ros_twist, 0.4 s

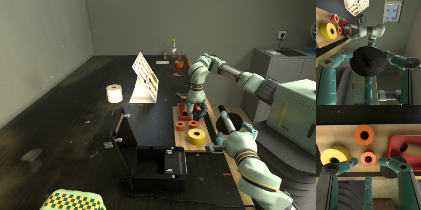R 364 -350 922, 0 0 -100, -79 -62 0, 56, tips 0 -37 147, 31 18 147, -31 18 147. L 421 -25 1081, -37 -93 0, 47 -19 86, 80, tips 0 47 146, 42 -25 146, -42 -25 146. Base. Camera 824 402 1456, -28 -83 -48, -94 33 -1

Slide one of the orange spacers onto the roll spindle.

right_twist: {linear: {x: 0.001, y: -0.002, z: -0.106}, angular: {x: 0.00, y: 0.00, z: 0.00}}
right_gripper: {position: 0.063}
right_thumb: {thumb_x: 0.000, thumb_y: 0.000, thumb_z: 0.000}
right_index: {index_x: 0.000, index_y: 0.000, index_z: 0.000}
right_middle: {middle_x: 0.000, middle_y: 0.000, middle_z: 0.000}
left_twist: {linear: {x: 0.000, y: 0.000, z: 0.000}, angular: {x: 0.00, y: 0.00, z: 0.00}}
left_gripper: {position: 0.065}
left_thumb: {thumb_x: 0.000, thumb_y: 0.000, thumb_z: 0.000}
left_index: {index_x: 0.000, index_y: 0.000, index_z: 0.000}
left_middle: {middle_x: 0.000, middle_y: 0.000, middle_z: 0.000}
cmd_vel: {linear: {x: 0.000, y: 0.000}, angular: {z: 0.000}}
